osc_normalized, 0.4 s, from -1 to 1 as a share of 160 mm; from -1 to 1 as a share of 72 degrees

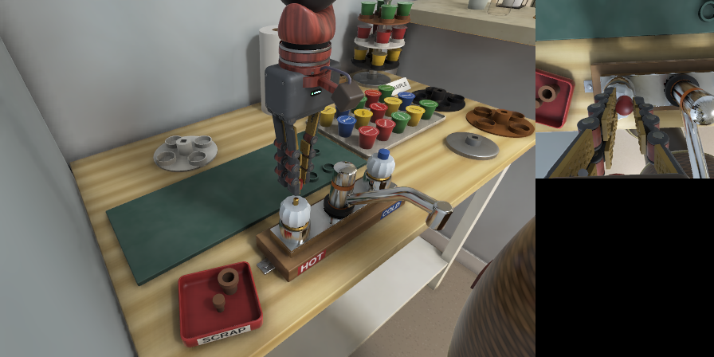R 461 184 168, 1 0 -100, -1 -100 0, 19. Camera 174 451 471, 63 -46 -62, -60 -80 -2

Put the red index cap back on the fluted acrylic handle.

[-0.056, 0.041, -0.036, 0.000, 0.000, 0.000, 0.88]
